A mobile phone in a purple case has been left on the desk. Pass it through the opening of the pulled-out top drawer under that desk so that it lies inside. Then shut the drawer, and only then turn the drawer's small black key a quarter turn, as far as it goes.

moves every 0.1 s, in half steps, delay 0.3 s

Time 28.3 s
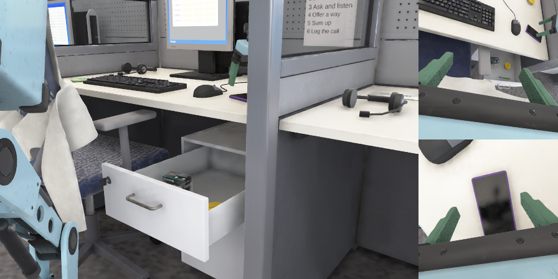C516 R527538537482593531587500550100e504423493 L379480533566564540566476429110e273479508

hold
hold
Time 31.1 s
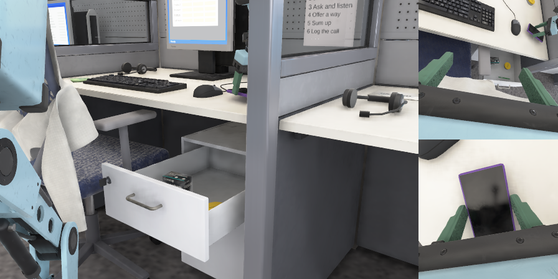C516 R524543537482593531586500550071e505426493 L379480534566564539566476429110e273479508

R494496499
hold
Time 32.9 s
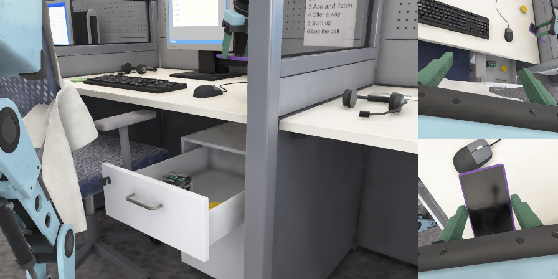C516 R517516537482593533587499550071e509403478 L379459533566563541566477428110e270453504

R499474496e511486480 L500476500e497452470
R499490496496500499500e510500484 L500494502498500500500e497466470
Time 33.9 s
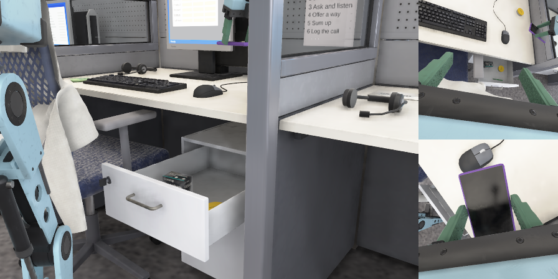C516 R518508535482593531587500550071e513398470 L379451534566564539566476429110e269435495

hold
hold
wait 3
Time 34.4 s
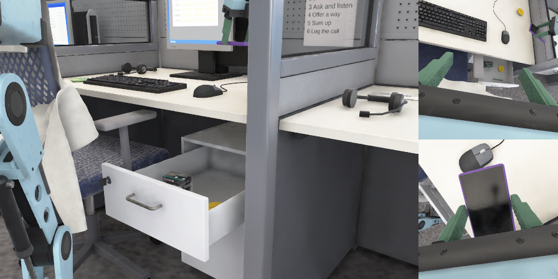C516 R518507536482593531587500550071e513397470 L379451534566564539566476429110e269435495

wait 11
R498500500
R485502494501504496500
R472506487504510493500
R456512479505516489500
R443518472505522487500
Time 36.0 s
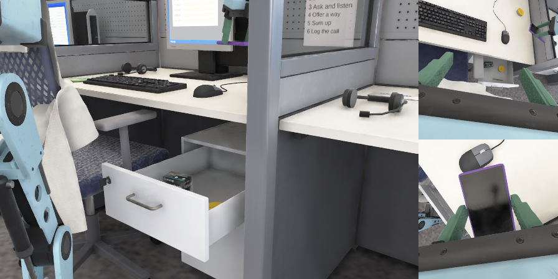C516 R517508535482593531587500550071e512396471 L379451534566564539566476429110e269435495

R436524466504524484500
R435528460502524484500
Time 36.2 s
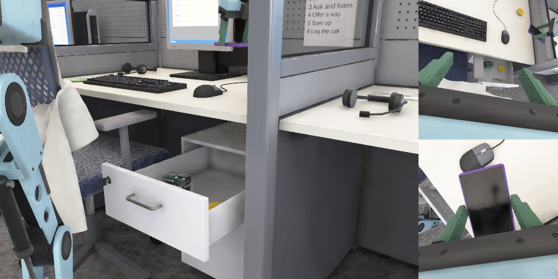C516 R515508534486593533588497547071e511395471 L379451534566564539566476429110e269435495

R436528456501526486500
R440526451500526490500
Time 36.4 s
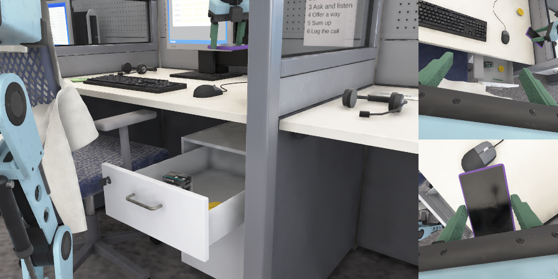C516 R508510531493593536592491539071e507391476 L379451534566564539566476429110e269435495

R447522438497526493500e478518534 L500500498
R453518427497528497500e507526506
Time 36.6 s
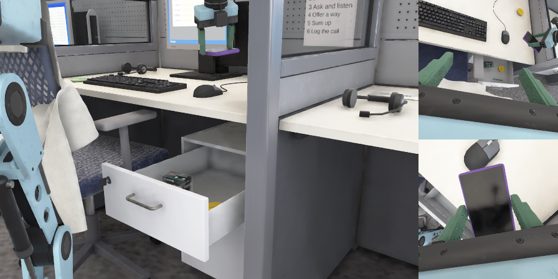C516 R499514526505593537595484528071e497389489 L379451534566564539566476429110e269435495

R465512420497526503500e529522482
R477506414498522510500e539520464
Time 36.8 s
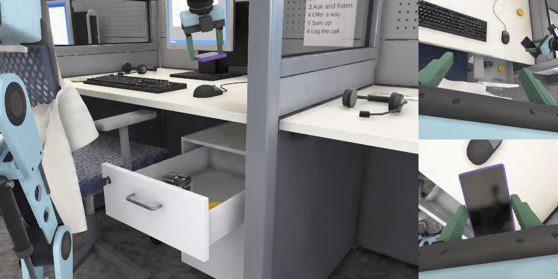C516 R494517521510593536596481520071e495389492 L378451534566564539566476429110e269435495

R487500415501520515500e550512444
R494498412503518515500e556514429
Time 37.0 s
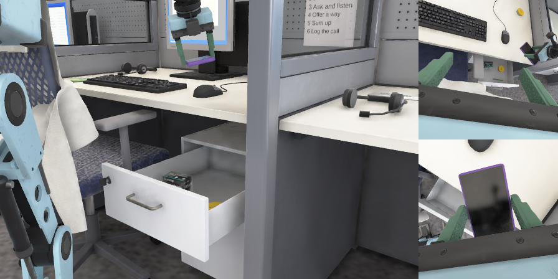C516 R489519513516593534597480510071e495392493 L379451534566564539566476429110e269435496

R498496413507514516500e553514422
R502494412508512518500
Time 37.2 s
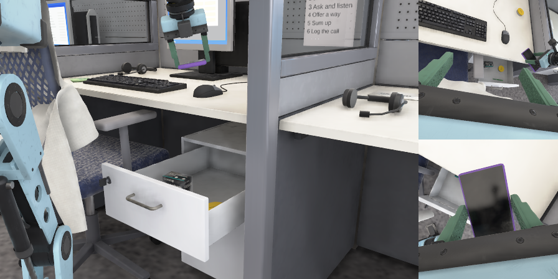C516 R486519504515594532599483501071e500394489 L379451534566564539566476429110e269435496

R504494415510510519500
R506494415514506518500
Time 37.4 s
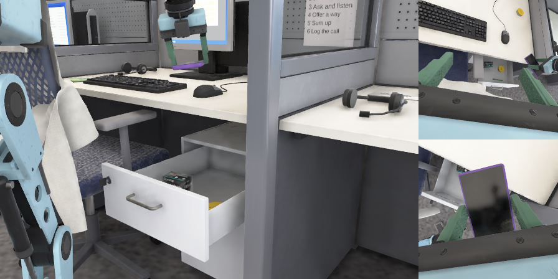C516 R485519492511594532599491493071e509396477 L379451534566564539566476429110e269435496

R508494414517506516500e522512452
R510494414517504516500e514524466
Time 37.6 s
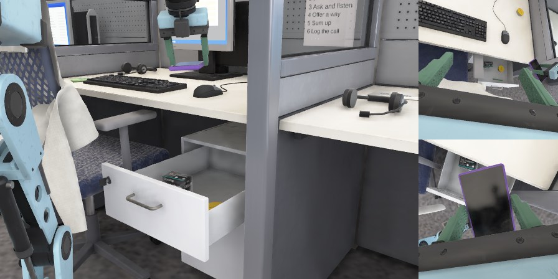C516 R486518483505593536599499488071e513396468 L379451533566564539566476429110e269435496

R508496414519504517500e516536477
R505498417521504515500
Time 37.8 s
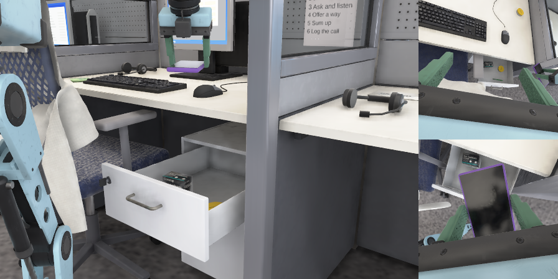C516 R486518476501592540599504486071e515397464 L379451534566564539566476429110e269435496

R501500418522506513500
R495506419522508511500
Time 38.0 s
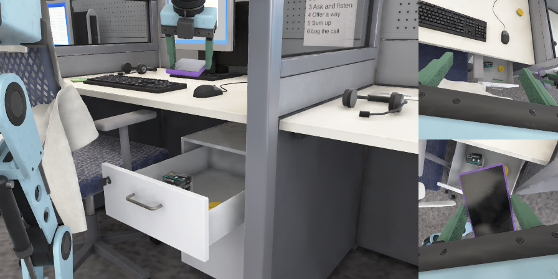C516 R487517466497589546598512485071e517399460 L379451534566564539566476428110e269435495

R479520431518514502500
R464532452510520494500
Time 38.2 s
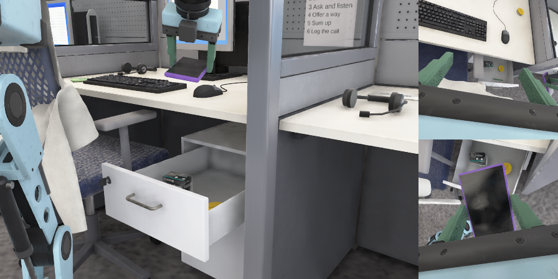C516 R488517457492584553597519484071e519404458 L379451534566564539566476429110e269436496

R453538481501522488500
R449540507493524484500
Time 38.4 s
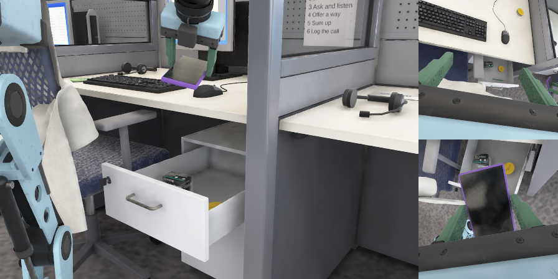C516 R487517448490579560595525483071e521413453 L379451534566564539566476429110e269435496

R449540525490524483500
R449538533487522485500
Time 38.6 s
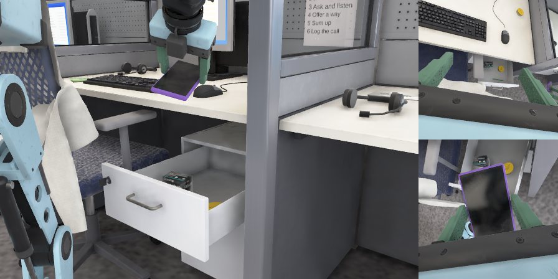C516 R484521442497576564594524476071e522423446 L379451533566564539566476429110e269435496

R452534536486522489500
R458528539490520491500
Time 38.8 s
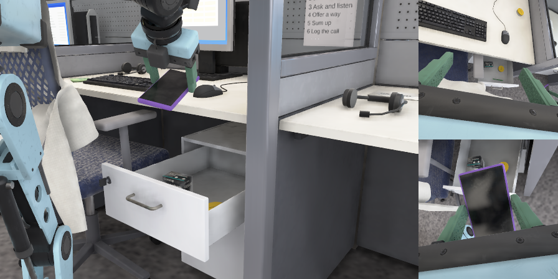C516 R477527444510578561592516465071e521435439 L379451534566564539566476429110e269435496

R469520534493516496500
R481512526494512499500
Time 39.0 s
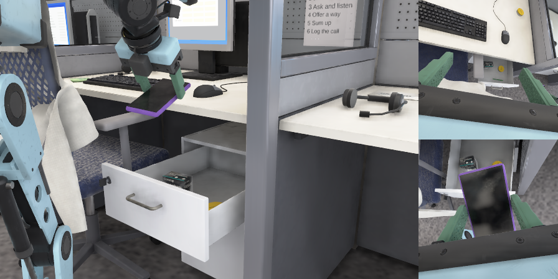C516 R471531447520580556590508456071e519443437 L379451533566564539566476429110e269435496

R490506514
hold
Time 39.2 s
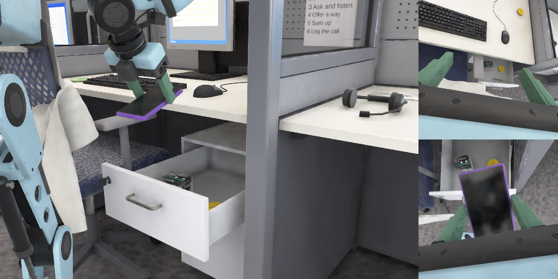C516 R467534452526582552586504450071e518449436 L379451534566564539566476429110e269435496

hold
hold
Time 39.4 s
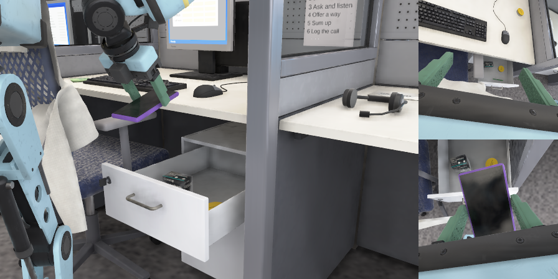C516 R466535454528583549585503447071e517451436 L379451534566564539566476429110e269435496

L500498500
R500504498
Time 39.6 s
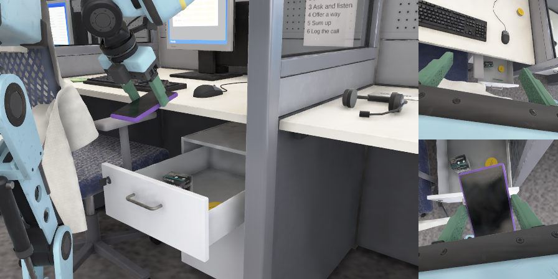C516 R466535454528583549584503446071e517451436 L379451533566564539566476429110e269435496

R500508498e499506496 L500496500e500506508
R501514496e500512498 Le501512515
R501518496e500516502 Le500516518
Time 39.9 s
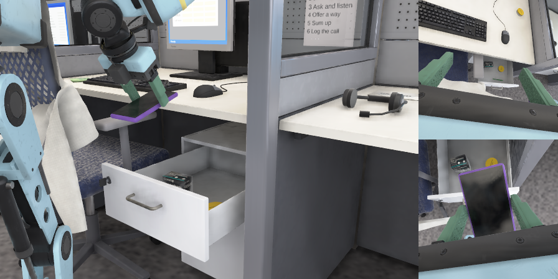C516 R466535454528583549584503447071e517451436 L379451534566564539566476429110e269435496

R500518502500500500500e499520504 Le502514519
R500524500e499524504 L500496498e503518521
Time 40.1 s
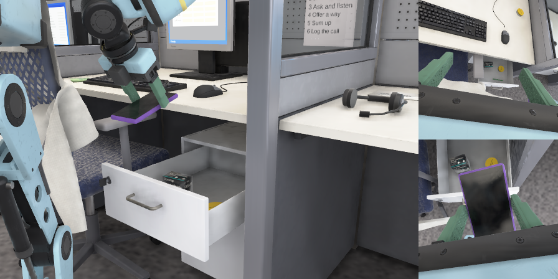C516 R466536454528583549584503446071e517452435 L379450534566564539566476429110e269436496

R500528500e499528504 Le504520526
R500530500e499532506 L502496499e506522526
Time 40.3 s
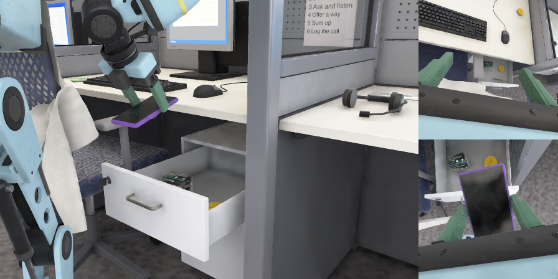C516 R466538453528583549584503446071e517454436 L378451534566564539566476429110e269438498

R498532500e499534506 Le506522526
R500534502e499536504 Le507520524
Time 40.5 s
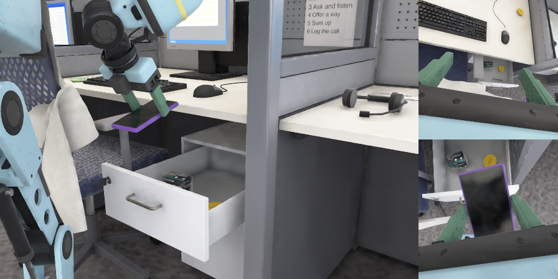C516 R466541453528583548584502446071e516456436 L378451534566564539566476429110e270440501

R500538500e500538502 Le507522524
R500540500e500540502 Le507522522
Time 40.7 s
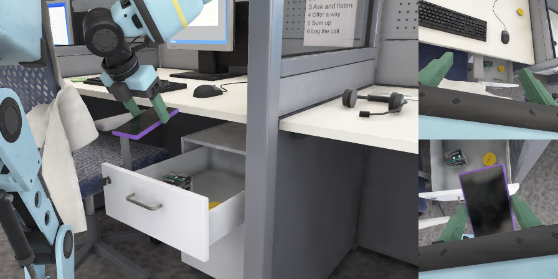C516 R466546453528583548584503446071e516462437 L379450533566564539566476429110e271443505

R500540500e498540501 L500498498e508520520
R500540502e498538500 Le508518518
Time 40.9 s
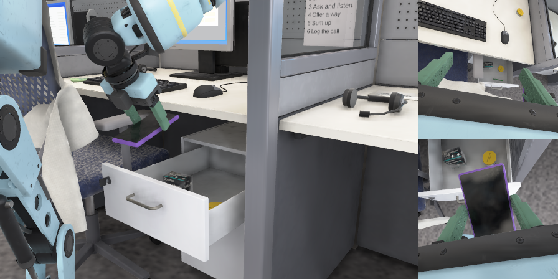C516 R466550453528583548584502446071e516466437 L378451534566564540566476429110e271446508

R500542502e499540498 Le508518516
R500542502e498540500 Le508520516
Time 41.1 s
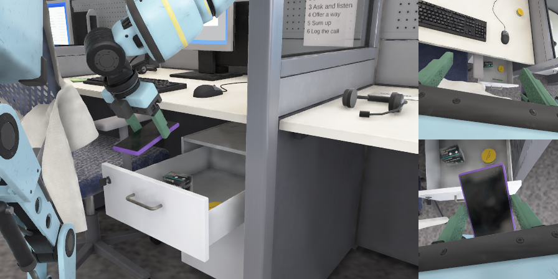C516 R466553453528583548584502446071e516468437 L378451534566564540566476429110e272447509

R500540500e498540500 Le509520514
R500538500e498538500 Le509518512
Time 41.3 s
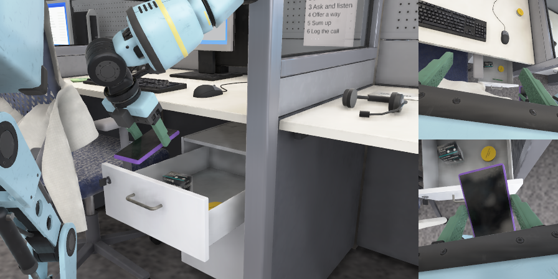C516 R466559453528583548584503446071e516475437 L378450533566564540566476429110e273450512

R498536500e499536498 L500500498e507516512
R500536502e499536498 Le508516510
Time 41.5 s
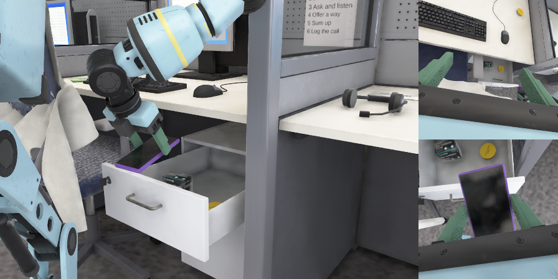C516 R466564454528583548584503446071e515479437 L378450533566564540566476429110e275452514

R500534502e500534500 Le508516510
R500530502502500500500e500532500 Le508516508
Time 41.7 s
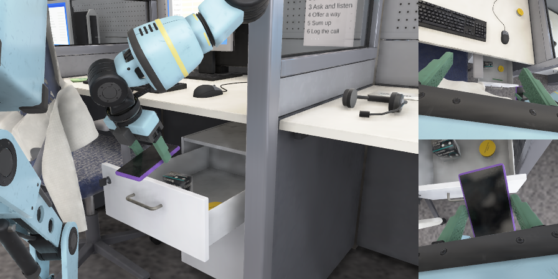C516 R466568454528583549584503446071e515483437 L378450534566564540566476429110e276454515

R500528500e500530500 Le508516508
R500526500e500526498 L502500500499500498500e507512506
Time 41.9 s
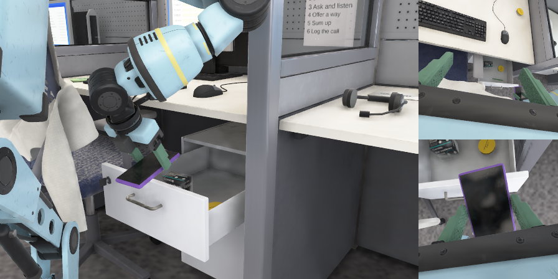C516 R466572454528583548584503446071e515485437 L378451533566564540566476429110e276455516

R500522500e499520498 L500502500e503510505
R500518500e499516496 L500500500500500500500e503508503
